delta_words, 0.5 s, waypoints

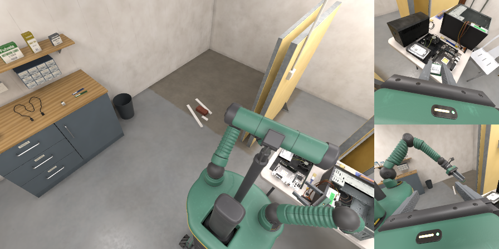R 698 1161 452, -54 15 83, 84 2 54, 110. L 676 1314 854, 74 64 -20, -26 0 -97, 29. Base. Camera 1545, 0 77 63, 100 -1 0

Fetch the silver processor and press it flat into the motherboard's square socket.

R right 3 down 1 near 3 tipaway 0 L right 3 up 1 near 3 tipaway 0 close 28 B537380467
